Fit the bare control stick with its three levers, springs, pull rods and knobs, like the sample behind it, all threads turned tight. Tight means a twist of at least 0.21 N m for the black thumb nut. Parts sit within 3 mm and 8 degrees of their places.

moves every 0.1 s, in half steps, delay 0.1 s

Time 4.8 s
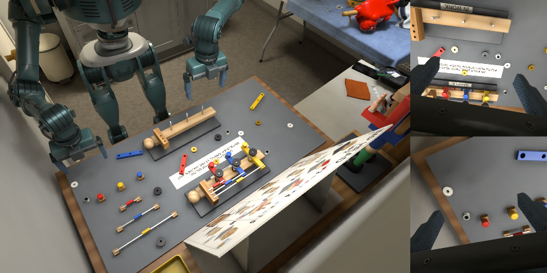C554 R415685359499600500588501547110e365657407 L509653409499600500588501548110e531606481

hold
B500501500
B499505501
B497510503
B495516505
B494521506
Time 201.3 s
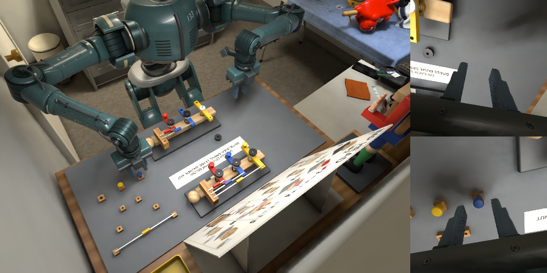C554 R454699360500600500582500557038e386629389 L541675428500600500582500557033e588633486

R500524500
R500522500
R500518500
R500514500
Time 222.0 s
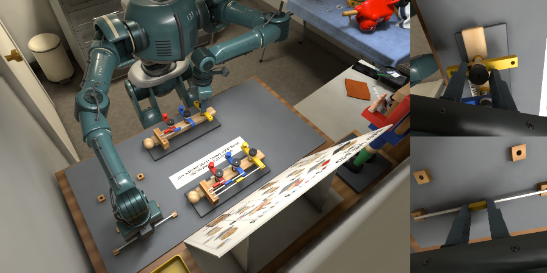C554 R465705312500600500583500556025e430639377 L507688423500600500518500402033e570628464

L500500500502614501500
L500502500502618501500
L501502498500618500500
L501500498498618499500
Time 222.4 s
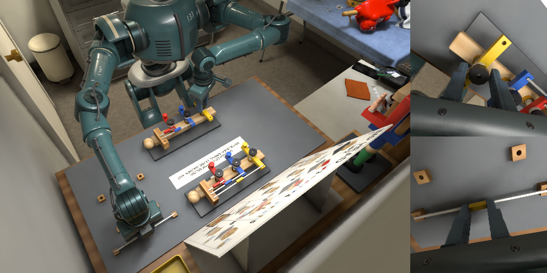C554 R465705312500600500583500556025e430639377 L507688423500600501445500416032e570631464

L499500498500620500500
L499500498500620500500
L499500498500618500500
L499500498500618500500
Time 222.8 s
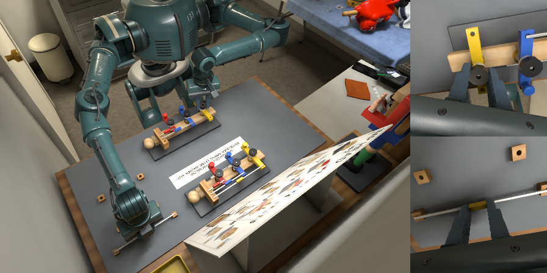C554 R465705312500600500583500556025e430639377 L507688423500600501403500477025e570634464

L499500498500618500500e502502501
L499498498500618500500
L499498498500618500500
L499498498500620500500
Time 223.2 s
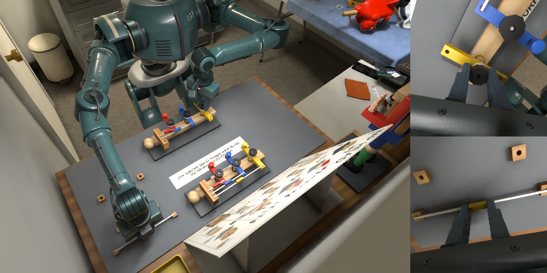C554 R465705312500600500583500556025e430639377 L507688423500600500426500567025e571635463

L499498498500618500500
L498498499500618500500
L498498499500618500500
L498498499501620498500
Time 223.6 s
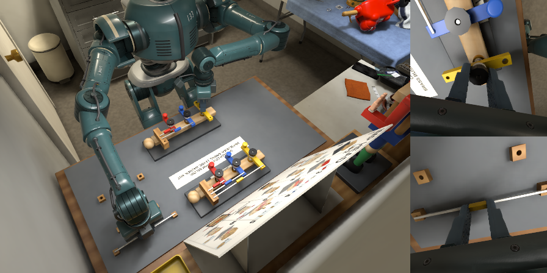C554 R465705312500600500583500556025e430639377 L507688423500600500504500600025e571637463

L498498499501620498500
L498498499502618499500
L498498499502618499500
L498498499501618498500
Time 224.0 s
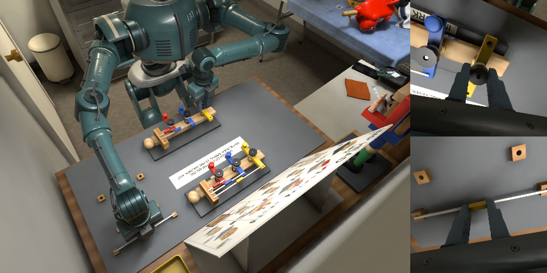C554 R465705312500600500583500556025e430639377 L507688423500600500579500561025e571638463

L498498499501618498500
L498498499501618498500
L498498499501620498500
L498498499501612498500
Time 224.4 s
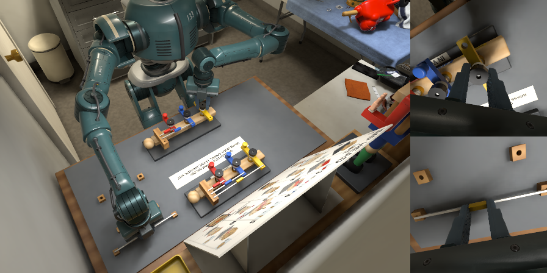C554 R465705312500600500583500556025e430639377 L507688423499600500598501479025e571640463

L498498499501572498500
hold
hold
hold
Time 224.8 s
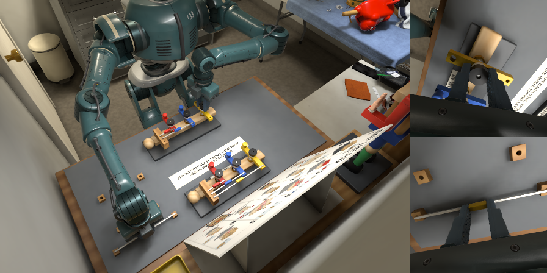C554 R465705312500600500583500556025e430639377 L507688423500600500573500432025e570640463

L498498499500452500510
L498498499500404500508
L500500500500382500500
L502502499500380500500
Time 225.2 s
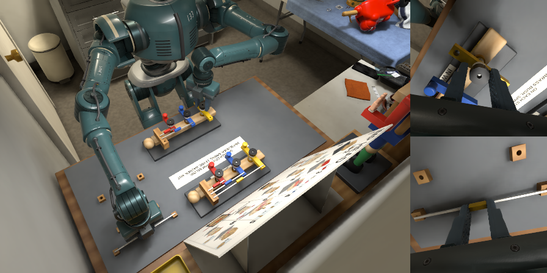C554 R465705312500600500583500556025e430639377 L507688423499600500587501450032e570640463

L502500499500380500500
L500500500500382500500
L500500500500382500500e498488499
L500500500500380500500
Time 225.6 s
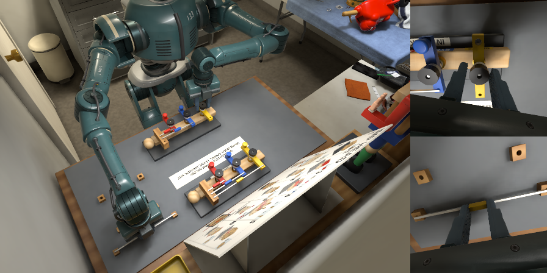C554 R465705312500600500583500556025e430639377 L507688423500600500590500544033e570639463

L500500500498382499500
L500500500500382500500
L500500500500382500500
L500500500500382500500
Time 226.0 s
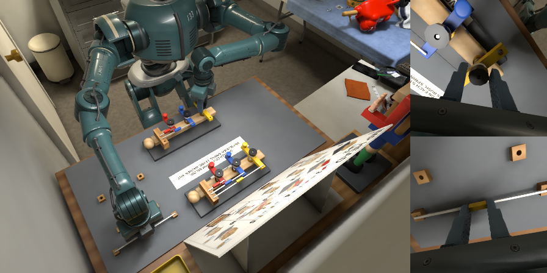C554 R465705312500600500583500556025e430639377 L507688423500600500523500597033e570637463

L500500500498382499500
L501500498498382499500
L500500500499380502500
L500500500499382502500e499486502
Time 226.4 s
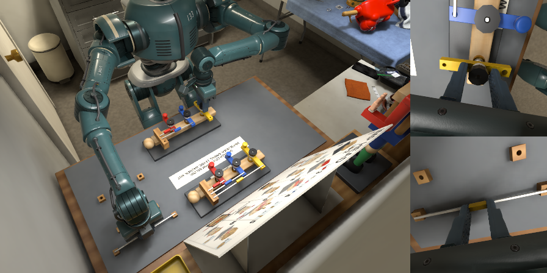C554 R465705312500600500583500556025e430639377 L507688423501600500450500587033e570636463

L500502500500382500500
L500500500500382500500
L500500500500380500500
L500500500498382499500
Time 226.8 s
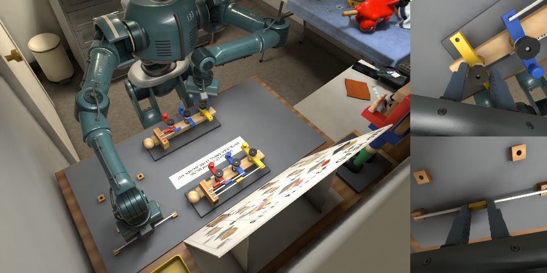C554 R465705312500600500583500556025e430639377 L507688423500600500400500506033e570633464

L498500499498382499500
L500500500500384500500
L500500500500380500500
L501500498500382500500
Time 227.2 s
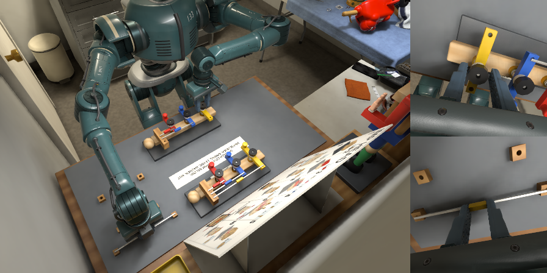C554 R465705312500600500583500556025e430639377 L507688423500600500430500428033e570631464

L500500500500382500500
L500502500500390500500
L500502500500428500500
L500500500500472500500
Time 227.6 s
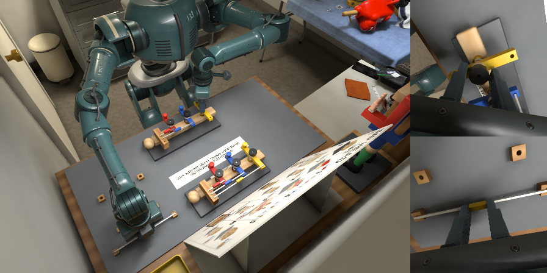C554 R465705312500600500583500556025e430639377 L507688423500600500507500400033e570629464

hold
hold
L501500498500550500467
L501500498500598500500
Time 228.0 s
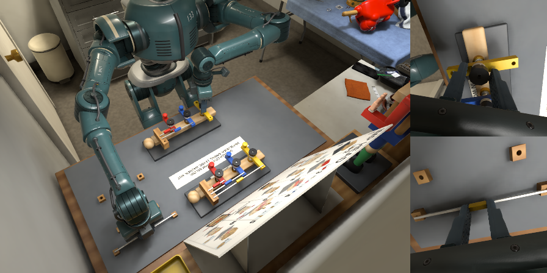C554 R465705312500600500583500556025e430639377 L507688423500600500520500402033e570629464

L500500500500616500500
L500500500500616500500
L500500500502618501500
L498500499502618501500
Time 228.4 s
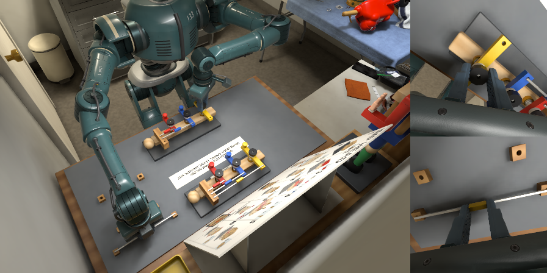C554 R465705312500600500583500556025e430639377 L507688423500600500445500416026e570631464

L499500498500618500500
L499500498500618500500
L499500498500620500500
L499500498500620500500
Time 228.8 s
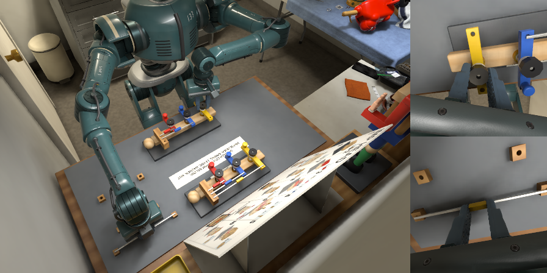C554 R465705312500600500583500556025e430639377 L507688423500600500401500487025e570634464

L499500498500618500500
L499500498500618500500
L499500498500618500500
L499500498500620500500
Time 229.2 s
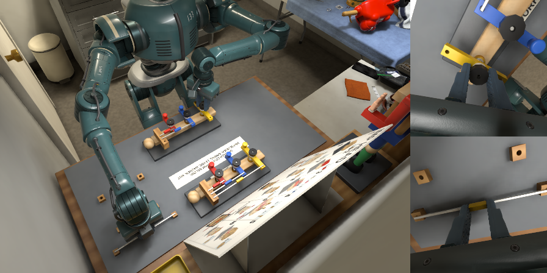C554 R465705312500600500583500556025e430639377 L507688423500600500426500568025e571636463

L498500499500620500500
L498500499501618498500
L498500499502618499500
L498500499502620499500
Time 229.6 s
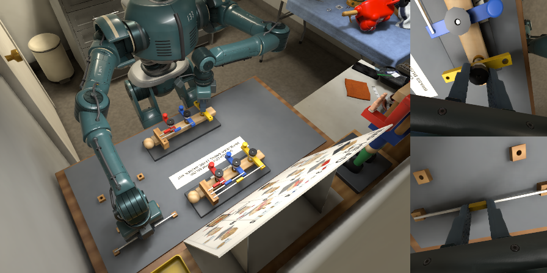C554 R465705312500600500583500556025e430639377 L507688423500600500504500600025e571638463

L498500499502620501500
L498500499502618499500
L498500499501618498500
L498500499501618498500
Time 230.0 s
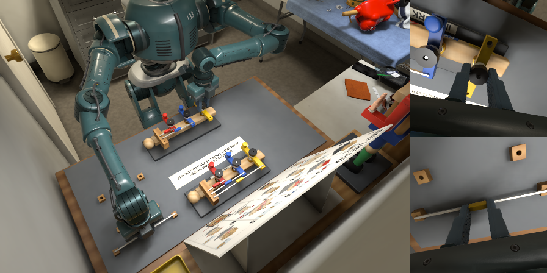C554 R465705312500600500583500556025e430639377 L507688423500600500579500561025e571639463

L498500499501620498500
L498500499501620498500
L498500499501618498500
L498500499501610498500
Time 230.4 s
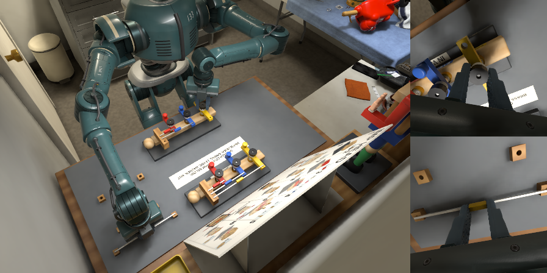C554 R465705312500600500583500556025e430639377 L507688423500600500598500479025e571640463

L498500499501570498500
hold
hold
L498500499500500500500
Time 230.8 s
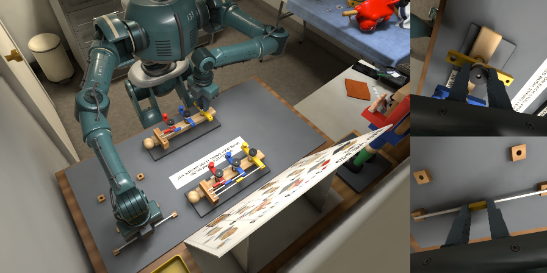C554 R465705312500600500583500556025e430639377 L507688423500600500573500432025e570641463

hold
hold
L498500499500452500510
L498500499500402500508e500490500
L498500499500382500500
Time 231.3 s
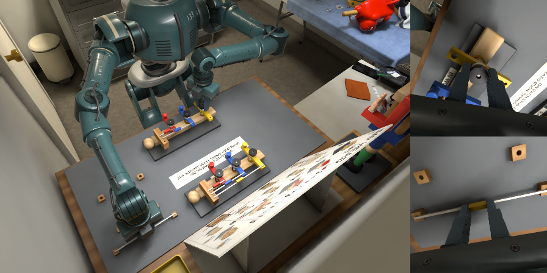C554 R465705312500600500583500556025e430639377 L507688423500600500587500450029e570641463

L502500499500380500500
L502500499498380499500
L501500498498382499500
L498500499499382502500
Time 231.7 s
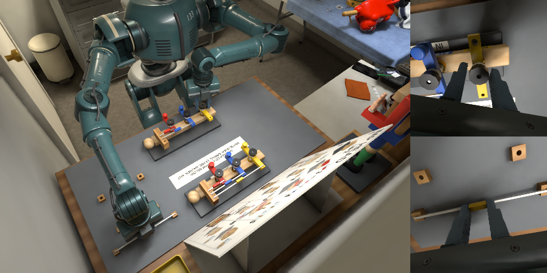C554 R465705312500600500583500556025e430639377 L507688423501600500594500534033e570639463

L500500500499380502500
L502500501500380500500
L500500500500382500500
L500500500500382500500e498488499
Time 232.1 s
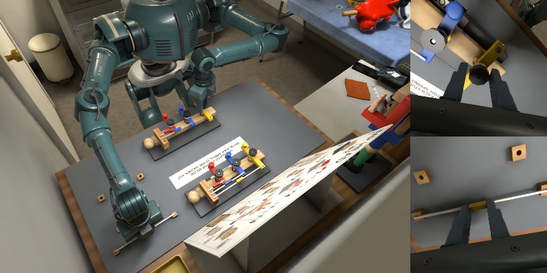C554 R465705312500600500583500556025e430639377 L507688423500600500534500594033e570638463

L500500500500382500500
L500500500498382499500
L500500500498380499500
L500500500498380501500
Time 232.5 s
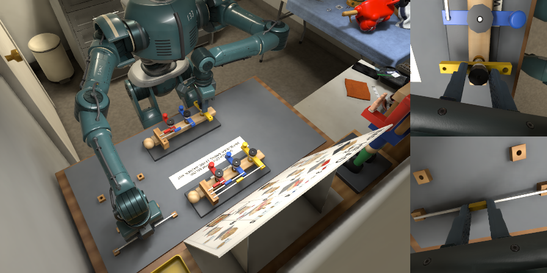C554 R465705312500600500583500556025e430639377 L507688423500600500460500592033e570636463

L500500500499380502500
L500502500500382500500
L500502500500382500500e496488499
L498500499500382500500
